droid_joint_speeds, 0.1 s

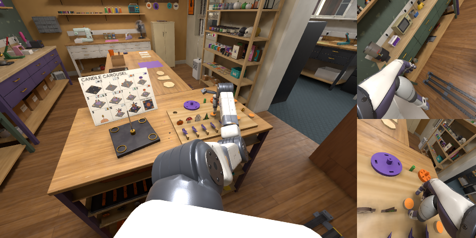R joints -37 41 99 70 31 -72 5, -41 -879 74, 1 -5 -100, 2 -100 5, 31, tips 15 15 125, 15 78 125, 6 43 74, -10 40 66, -22 39 59. L joints 58 55 -31 112 58 -96 35, 555 313 247, 0 0 -100, -100 0 0, 96, tips 15 12 123, 21 -106 124, 4 -106 125, -13 -107 122, -28 -104 102. Torso joints 712. Base. Head -81 37. Camera 64 -85 577, 13 -78 -61, -99 -16 0

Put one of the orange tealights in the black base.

[0.05, -0.02, -0.06, -0.05, -0.02, 0.08, -0.01, 0.67, 0.000, 0.000, 0.000, 0.000, 0.000, 0.000, 0.000, 0.000, 0.000, 0.000, 0.000, 0.000, 0.000, 0.000, 0.000, 0.00, 0.00, 0.00, 0.00, 0.00, 0.00, 0.00, 0.00, 0.000, 0.000, 0.000, 0.000, 0.000, 0.000, 0.000, 0.000, 0.000, 0.000, 0.000, 0.000, 0.000, 0.000, 0.000, -0.001, 0.000, 0.000, 0.00, 0.00, 0.00]
